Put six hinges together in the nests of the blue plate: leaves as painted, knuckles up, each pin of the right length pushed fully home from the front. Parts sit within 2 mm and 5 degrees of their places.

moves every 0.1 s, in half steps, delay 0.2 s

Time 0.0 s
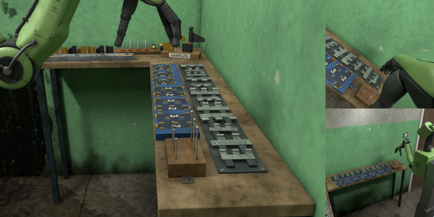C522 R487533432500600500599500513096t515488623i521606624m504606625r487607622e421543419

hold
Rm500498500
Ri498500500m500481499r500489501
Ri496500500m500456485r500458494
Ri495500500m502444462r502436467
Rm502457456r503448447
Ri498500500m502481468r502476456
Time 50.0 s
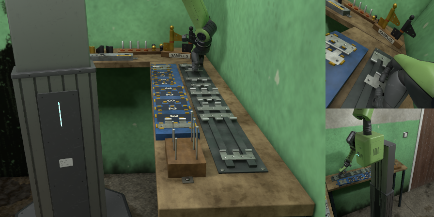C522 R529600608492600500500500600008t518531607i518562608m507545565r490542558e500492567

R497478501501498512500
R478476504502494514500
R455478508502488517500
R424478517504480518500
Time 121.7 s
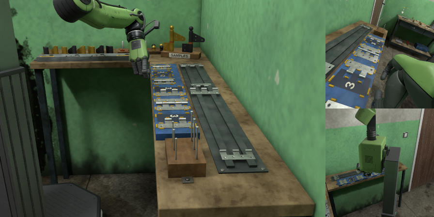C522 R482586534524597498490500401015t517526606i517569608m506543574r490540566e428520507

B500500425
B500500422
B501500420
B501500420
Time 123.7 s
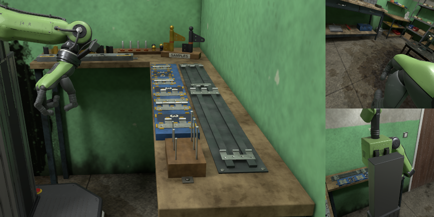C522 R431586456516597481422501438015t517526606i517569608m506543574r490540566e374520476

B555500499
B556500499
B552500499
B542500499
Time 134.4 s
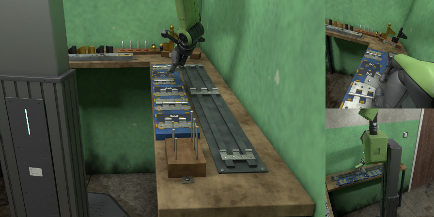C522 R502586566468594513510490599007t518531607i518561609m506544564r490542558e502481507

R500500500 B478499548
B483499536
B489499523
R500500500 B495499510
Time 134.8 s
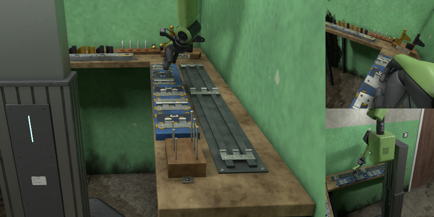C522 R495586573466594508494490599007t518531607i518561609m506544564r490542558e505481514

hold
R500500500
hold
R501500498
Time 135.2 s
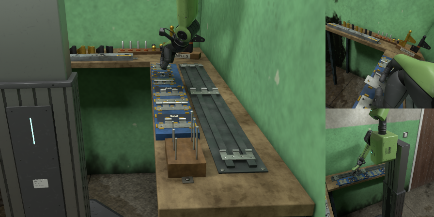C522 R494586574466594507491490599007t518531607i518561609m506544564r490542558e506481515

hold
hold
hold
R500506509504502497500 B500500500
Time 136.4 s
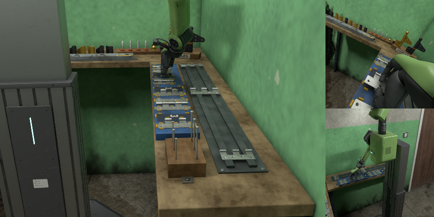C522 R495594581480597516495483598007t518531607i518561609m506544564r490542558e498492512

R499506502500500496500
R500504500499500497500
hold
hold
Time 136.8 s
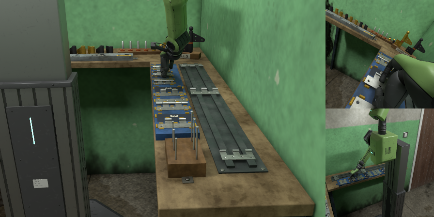C522 R495596581484597516494482598007t518531607i518561609m506544564r490542558e497493512

hold
Rt500501499i500498499
Rt500500501i500499500
Rt500498500i500502500
Rt500496501i500503500
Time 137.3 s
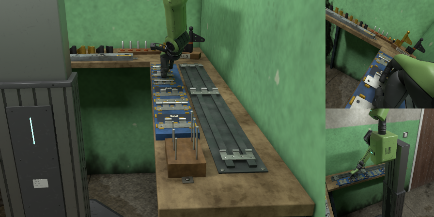C522 R495596581484597516494482598007t518531607i518561609m506544564r490542558e497494512

Rt500495500i500505500
Rt499494501i499506499m500500503r500499502
Ri499504499m500499506r500499505
Rt499497499m500500506r500499506
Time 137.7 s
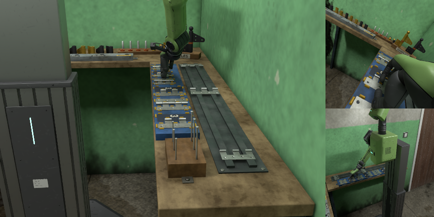C522 R495596581484597516494483598014t518527607i518566609m506544565r490542558e497493512

R500500500m500500506r500499505
R500496500501500503500i500499500m500500504r500499503
R500488500501500507500m500500503r500500502
R500482500499500511500t500501500m500500502
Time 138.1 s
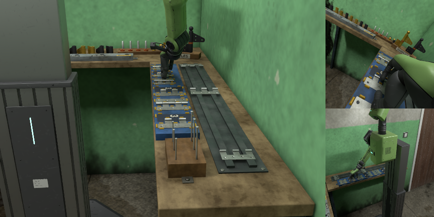C522 R495596581483597516494483598017t517524606i517568608m506544572r490540565e497493512

R506478492497500514500t500498500i500504500r500500501
R518478478493500517500
R537482459488502514500
R554490436481502506500
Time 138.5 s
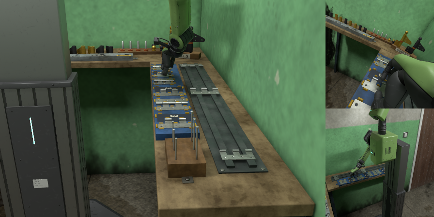C522 R497591579474595514496485599019t517523606i517570608m506544574r490540566e501488513

R565494419477502501500
R565492414478502500500
R562492420480504499500
R556492428481504497500
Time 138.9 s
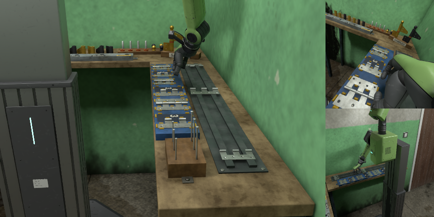C522 R510590562471596499498500600021t517522606i517571608m506544574r490540566e506479514

R546494438486504497500
R534496452488506496500
R520500470
R508500489496502498500
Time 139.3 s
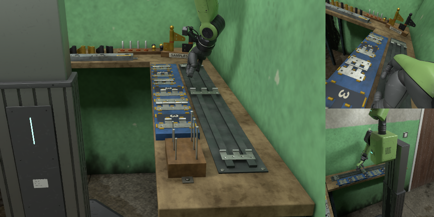C522 R520588548473596490502511599021t517522606i517571608m506544574r490540566e508476514

hold
hold
hold
B496500502
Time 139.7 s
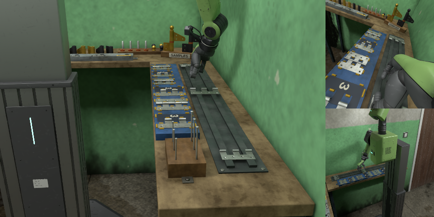C522 R521588546473596489503513599021t517522606i517571608m506544574r490540566e508475514

B483500508
R499500497 B468500516
B457499520
B453499522
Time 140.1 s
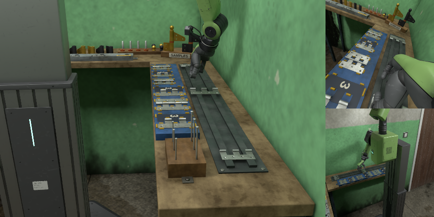C522 R521588544474596487501513599021t517522606i517571608m506544574r490540566e509475510

R500500496 B459499518
B472500512
hold
hold
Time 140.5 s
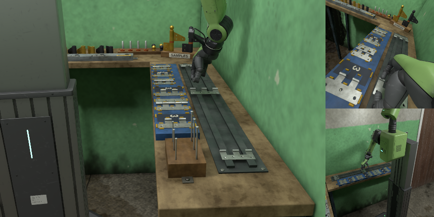C522 R522588531474596487495512599021t517522606i517571608m506544574r490540566e511475499

hold
hold
hold
hold
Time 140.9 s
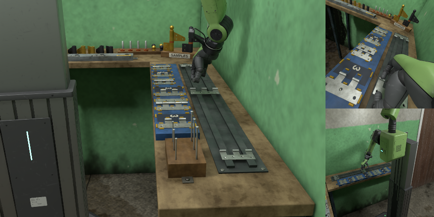C522 R522588533474596486495513599021t517522606i517571608m506544574r490540566e511475499

hold
hold
hold
hold
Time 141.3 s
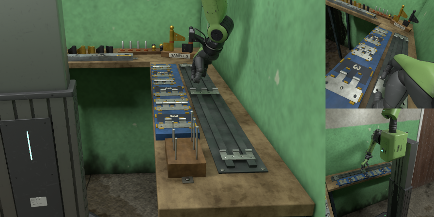C522 R522588532474596487495513599021t517522606i517571608m506544574r490540566e511475499

R509504500505502498500
R519512503511502497500
R521524507515504492500
R521534507515506488500
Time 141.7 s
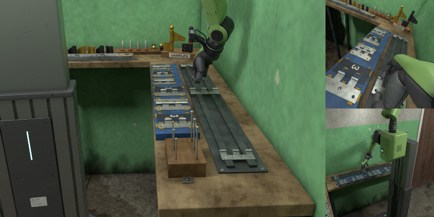C522 R524589533475596491496509600021t517522606i517571608m506544574r490540566e510478498

R513534505511506488500
R506528501506502488500
R502522501503500490500
R500518500500500491500
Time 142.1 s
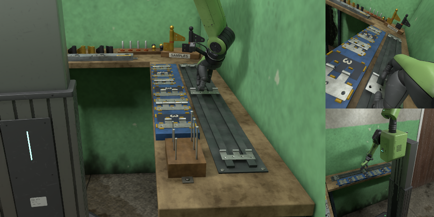C522 R527596534484599500500500600021t517522606i517571608m506544574r490540566e505487496

R500514500499500493500
R502510501500500496500
R506506501500500496500
R512502499500500496500
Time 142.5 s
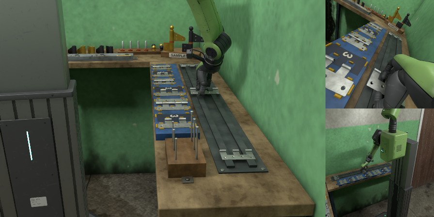C522 R528599534489599500500500600021t517522606i517571608m506544574r490540566e503490496

R514502498500500496500i499501500
R512504499500500496500
hold
hold
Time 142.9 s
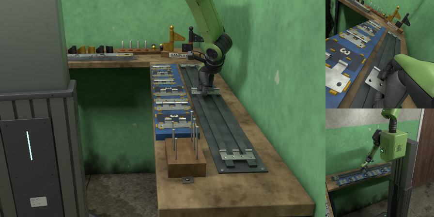C522 R530600534493600500500500600021t517522606i517572607m506544574r490540566e503491496

R500500500t500504501i500496500
Ri500495500
hold
Rt500503500i500495500
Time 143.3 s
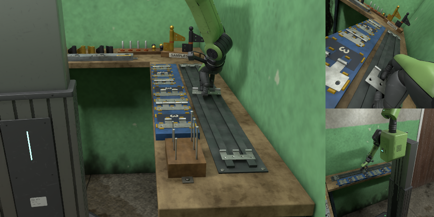C522 R531600534493600500500500600017t517524606i517569608m506544574r490540566e503491496

R499502502i501495500
Ri501495500
Rt500498500i500499500
Rt500501500i500498499m500500499r500500499
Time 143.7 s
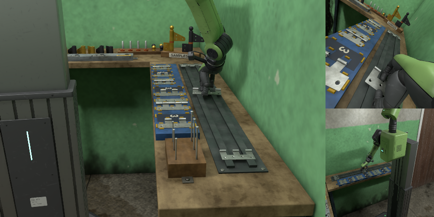C522 R531600534493600500500500600013t517526606i518565608m506544574r490540566e503491496

Rt500503499i500497498m500500497r500500497
hold
Rt501504499i501496499m500500497r500500497
Rm500500497r500500497
Rm500500497
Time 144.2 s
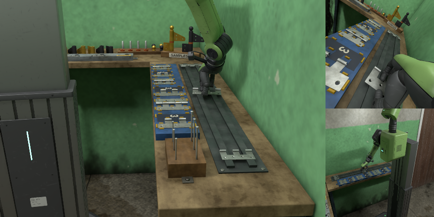C522 R531600534493600500500500600012t517527606i518565607m506544571r490540563e503491496

Rm500500497r500500497
R499498502499500502500
R499492502500500504500m500500497r500501498
R500482500500500509500
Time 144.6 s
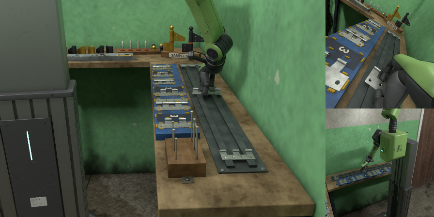C522 R531600534493600500500500600012t517527607i518565608m506544568r490540560e503491496

R498476504499500511500
R492474520499500511500m500501498r500501499
R483476541497500510500
R471476573494502508500
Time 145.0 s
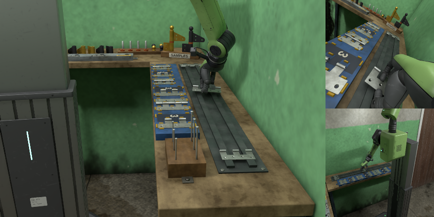C522 R530596535487599500500500600012t518528607i518565608m507544565r490541559e506487497

R456478592488506505500
R446478594483512498500
R445478580480520494500
R452480558482528491500
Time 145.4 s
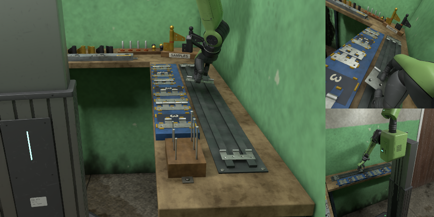C522 R523591551482598494503507600012t518528607i518565608m506545564r490542558e512478505

R464484540486536488500
R477488522489548487500
R486490509494560486500
R494492499498568486500
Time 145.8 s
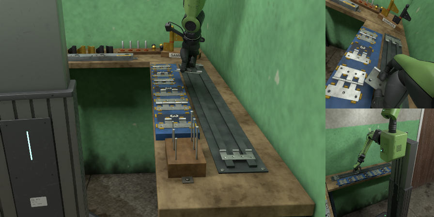C522 R513587563486598485528519594012t518528607i518565608m506545564r490542558e516471512

R497494494505574487500
R492496489510578489500
R484500487512578490500
R473502486514578491500
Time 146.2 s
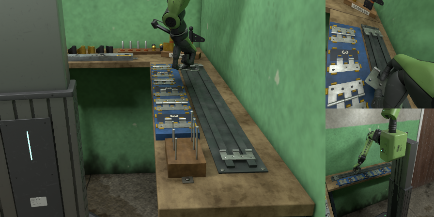C522 R512586563489599492573514567012t518528607i518565608m506545564r490542558e513476507

R463502489512578495500
R452504493511578497500
R444504495506578497500
R438502497503578495500
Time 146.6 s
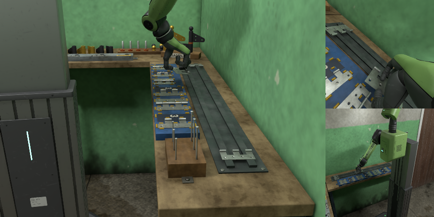C522 R505586561493599507599506515012t518528607i518565608m506545564r490542558e502493498

R437502499498578495500
R445500496493572492500
R455500495489562490500
R471498494489546492500
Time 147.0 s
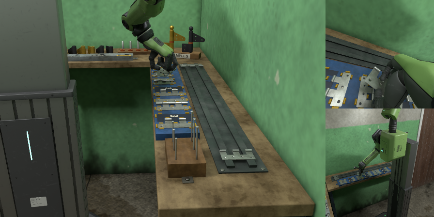C522 R493587560502599511590502457012t518528607i518565608m506545564r490542558e484513501

R485498494489532492500
R494500495494518495500
hold
hold
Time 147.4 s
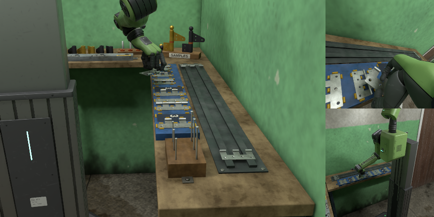C522 R487586559511599501572493431012t518528607i518565608m506545564r490542558e477520507

Rt499502499
R500498500
hold
B500500497
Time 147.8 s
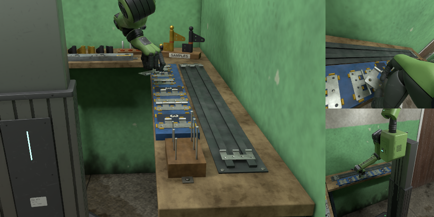C522 R487587559511599501571493430012t518528607i518565608m506545564r490542558e477520507

B499500488
B497500475
B496500461
R500500496 B495500451
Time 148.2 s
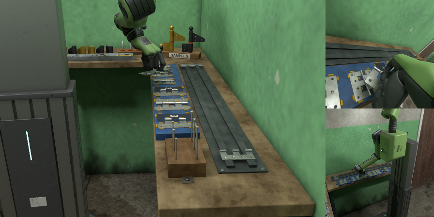C522 R489586557511599500570492429012t517528607i518565608m506545564r490542558e477520504

B495500442
B494500435
R500500500 B493500428
B493501426
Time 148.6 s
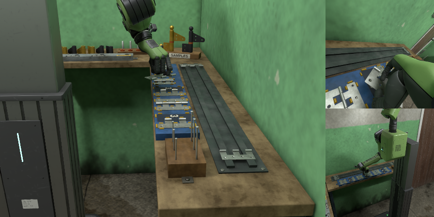C522 R496586538511599499558493419012t517528607i518565608m506545564r490542558e476520487

B493501426
B493501428
B493501432
B494500439
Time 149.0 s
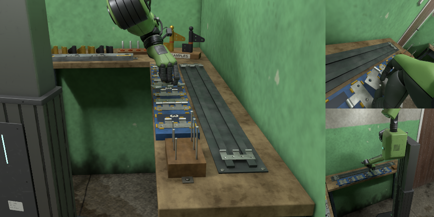C522 R502587511511599496538493408012t517528607i518565608m506545564r490542558e471520466

B496500448
B497500458
B497500469
B498500482
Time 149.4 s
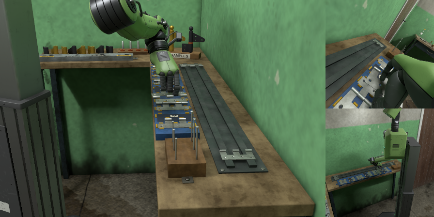C522 R503587490510599495521493403012t517528607i518565608m506545564r490542558e465520452

R499498502
hold
hold
hold
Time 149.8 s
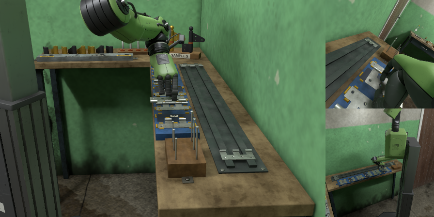C522 R502586485510599494517493402012t517528607i518565608m506545564r490542558e463520450

hold
hold
R505506491498500499500
R511514483497502496500
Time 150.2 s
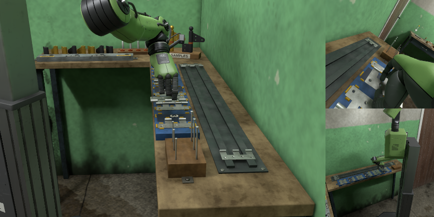C522 R502586485509599494517493402012t517528607i518565608m506545564r490542558e463520450

R517522475498502495500
R521528468498502495500
R517526473
R510522485498502499500
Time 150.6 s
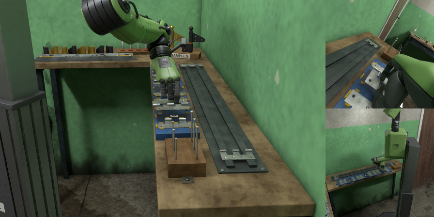C522 R505590481512599493515491402012t517528607i518565608m506545564r490542558e464519448

R505518494
R502514501
R500508500501500503500
R498506499
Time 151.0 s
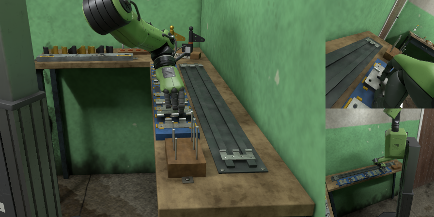C522 R507595477512599492514490401012t517528607i518565608m506545564r490542558e465520449

hold
hold
hold
Rt500501499i500497499
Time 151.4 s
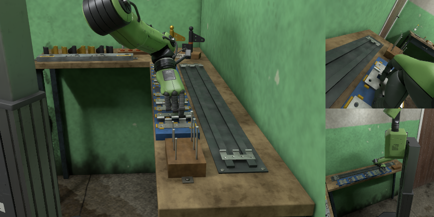C522 R507596477511599492514490401012t517528607i518565608m506545564r490542558e464520450

R500500500t500501500i500499500
Rt500498500i500502500
Rt500497500i500503500
Rt500495500i500505499
Rt499496500
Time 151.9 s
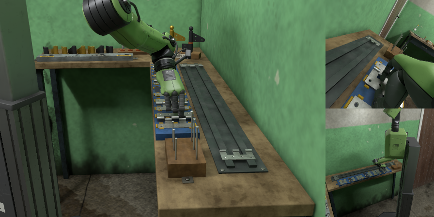C522 R507596477511599492514490401015t517526607i518566609m506545564r490542558e464520450

Rt499498500i499503500m500499504r500499503
Ri499501500m500499507r500499505
R500498500500500500500m500499507r500499506
R500494500t501500500m500500506r500499505
